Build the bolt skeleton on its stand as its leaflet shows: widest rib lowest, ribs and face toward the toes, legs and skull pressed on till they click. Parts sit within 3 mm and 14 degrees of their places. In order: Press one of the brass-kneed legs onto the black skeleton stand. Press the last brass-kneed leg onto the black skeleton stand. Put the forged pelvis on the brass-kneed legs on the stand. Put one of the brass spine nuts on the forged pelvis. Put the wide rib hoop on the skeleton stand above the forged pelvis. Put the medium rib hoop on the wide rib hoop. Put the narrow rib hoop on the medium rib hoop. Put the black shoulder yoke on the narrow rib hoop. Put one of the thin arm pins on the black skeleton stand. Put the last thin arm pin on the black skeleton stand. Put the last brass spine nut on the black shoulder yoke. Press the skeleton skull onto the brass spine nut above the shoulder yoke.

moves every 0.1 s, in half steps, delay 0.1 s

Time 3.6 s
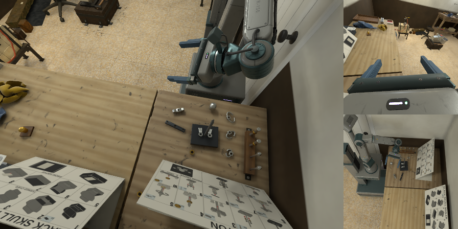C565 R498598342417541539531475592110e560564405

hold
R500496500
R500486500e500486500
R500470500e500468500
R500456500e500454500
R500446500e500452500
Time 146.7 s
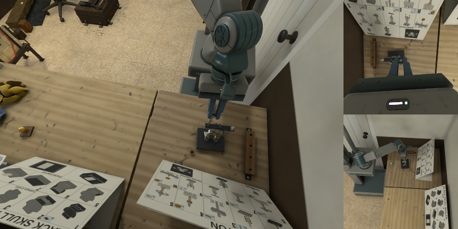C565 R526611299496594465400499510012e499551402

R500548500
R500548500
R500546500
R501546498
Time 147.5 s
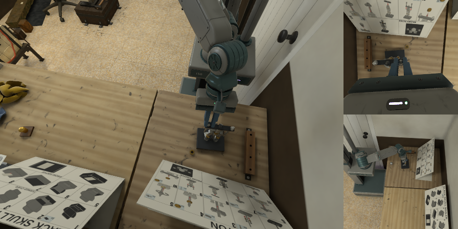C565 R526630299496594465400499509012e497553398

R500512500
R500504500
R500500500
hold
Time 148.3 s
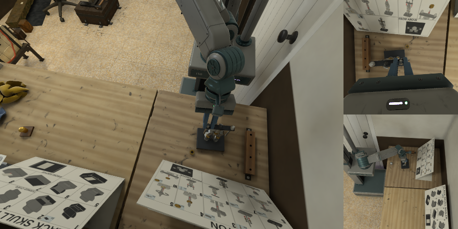C565 R526632299496594465400499509026e497553398

hold
hold
hold
R500474507
R498450513500498500500
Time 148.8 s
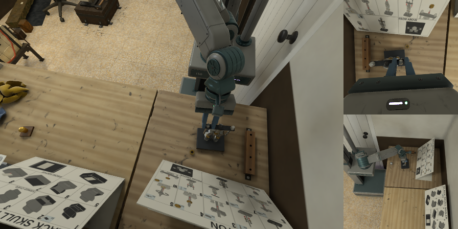C565 R526632299496594465400499509021e497553398

R487450516500488500500
R474474507502476501503
R461508498503468499500
R457530493503464499500
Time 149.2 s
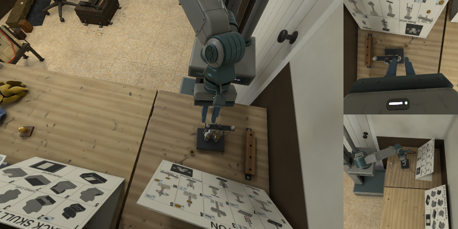C565 R523624301499594465400498499024e492556403

R453542491503462499500
R453540488503460502504
R456536483503460502500
R459530478503460502500
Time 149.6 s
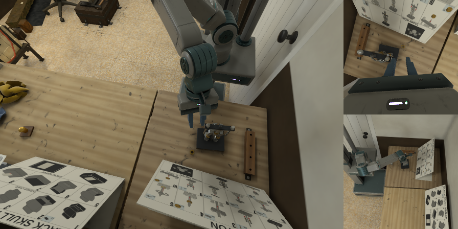C565 R514632299508595469404499472028e481569400

R465526470503460502500
R475522465502460501500
R490530467502462501500
R503540473502462504503
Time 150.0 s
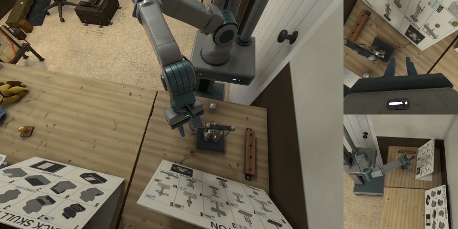C565 R508637293515595474415499447028e475580392

R511548479502462504500
R516554482502460504500
R518558488501460503500
R522560488501460503500e493552460
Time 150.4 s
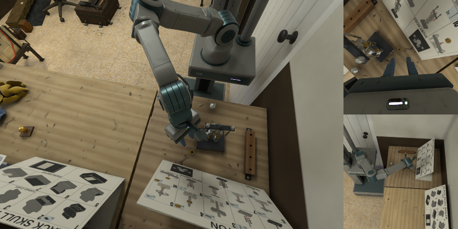C565 R510647289519596481433499426031e474589384

R522560488502462504500
R522562488503462502500
R521566490501462503500
R520570492501466503500
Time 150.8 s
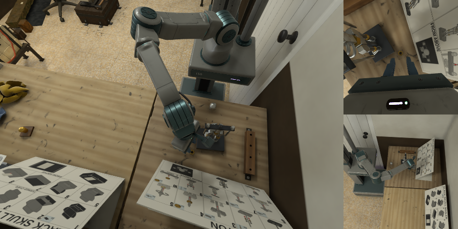C565 R514659287522597488455499411031e474598376

R513566494501476503500
R508556495502488501500
R501532498500496500500
R500512500
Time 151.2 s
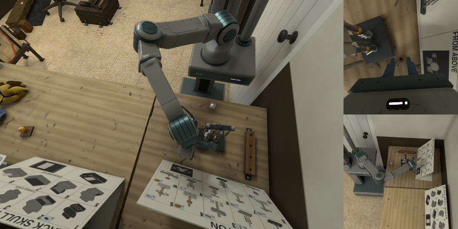C565 R517672285522597492469499405031e474604372

hold
hold
R500500500
hold
hold
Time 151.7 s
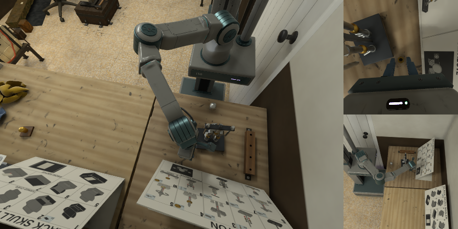C565 R517672285522597492469499405031e474604372

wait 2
R500510500500502500500
R500520500500504500500
R500526500500506500500
R500522500500506500500
R500514500
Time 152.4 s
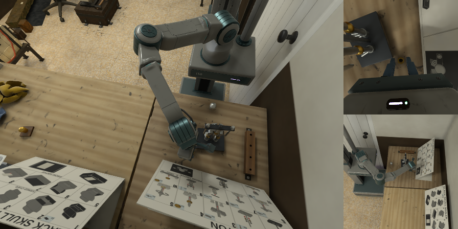C565 R517676285522597491466499406031e473606372

hold
hold
R500500500500500500469
hold
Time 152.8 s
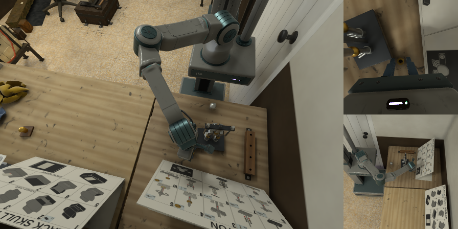C565 R516677285522597491465499406031e473606372

hold
hold
hold
hold
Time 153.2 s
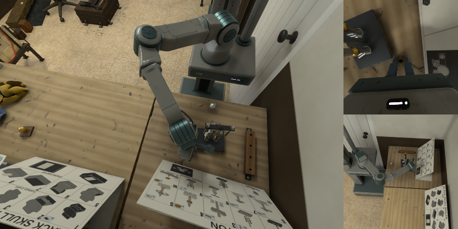C565 R516677285522597491465499406018e473606372

R501472498500502500500
R504442493500506500500e506476502
R513422480500518500500
R520424465500530500500
R526426457500536500500
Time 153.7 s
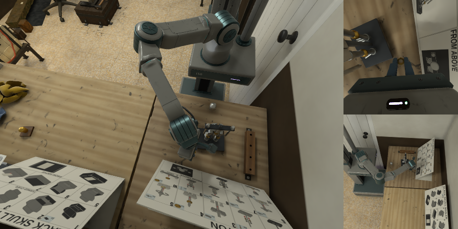C565 R518667283521597489458499409018e476600370

R527428455500538500500
R527428455500540500500
R525430454500542500500
R525432462500540500500
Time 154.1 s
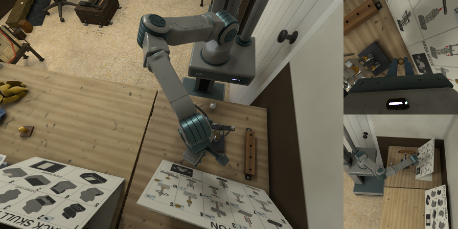C565 R523652274517597484435499424018e484590365

R524434468500540500500
R523438484499540502500e530458494
R523442498499540502500
R521450519498540499500
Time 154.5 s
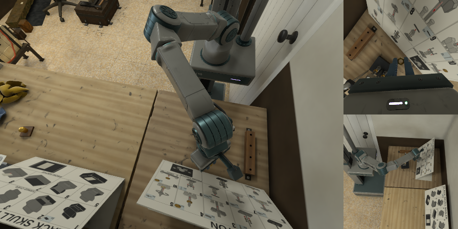C565 R528639269512597480416498445018e491581363

R520454535500540500500
R517460554500540500500
R517462566500540500500
R516466575501540498500
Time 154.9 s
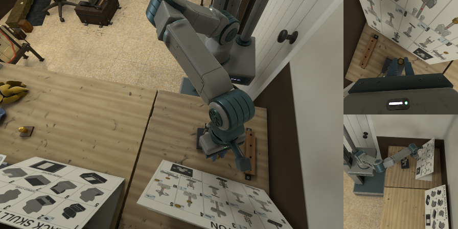C565 R532630276505597476404498471018e493569372

R517464576501540498500
R516466578501540498500
R517472573500538500500
R512494558502528501500
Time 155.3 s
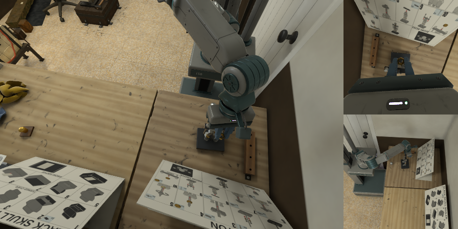C565 R535623291499597475400499498018e498556387

R508512536502518501500e510484525
R503516517501510498500
hold
hold
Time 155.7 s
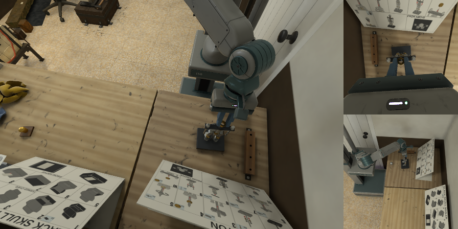C565 R537625298496597475401499510018e500554390

hold
hold
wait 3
R499508502502500501500
R499516502
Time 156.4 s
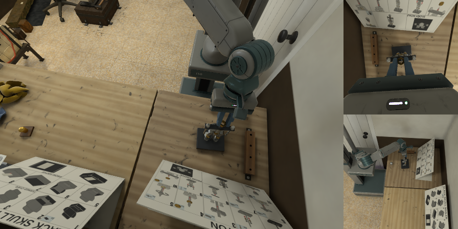C565 R537625298496597475401499510018e500554390

R500522500
R500520500
R500520500
R500520500
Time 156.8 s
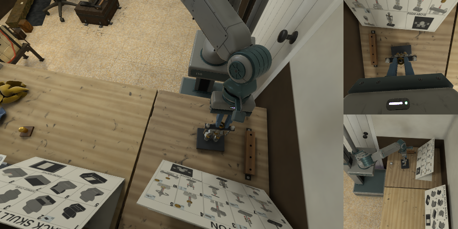C565 R537629298496597476401498510018e499555389

hold
hold
hold
R499504502
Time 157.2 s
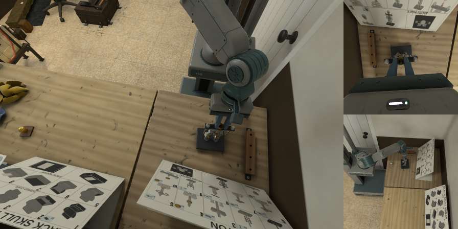C565 R537631298496597476401498510018e499555388

R500508500
hold
hold
hold
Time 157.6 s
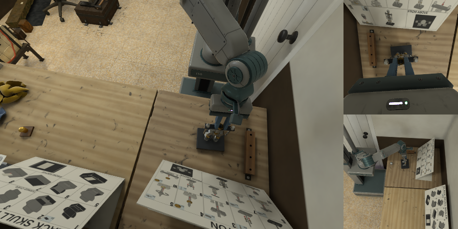C565 R537632298496597476401498510018e499555388

R500500500500500500515
R500500500500500500508
hold
hold
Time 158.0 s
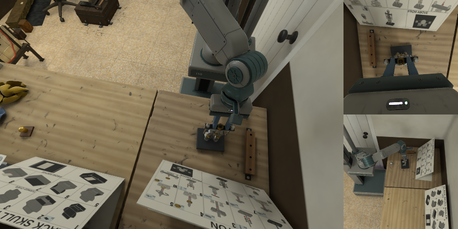C565 R537632298496597476401498510026e499555388

hold
hold
R499472504
R501448513500498500500
R502446523498488499503
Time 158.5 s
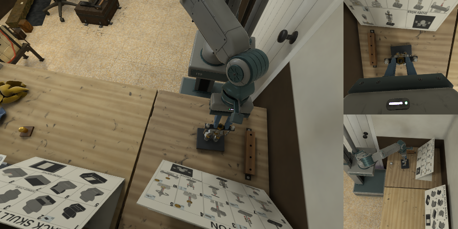C565 R537627299496597476401499510026e500554390

R505468529498476499505
R505498532498466499500
R507520533497462501503
R508534536497460501500
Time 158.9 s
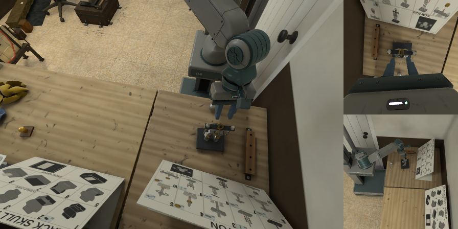C565 R538625305501597474401499490034e494556396

R506534535498460499503
R506534535498460499500
R506534535498460499503
R508536536498460499500
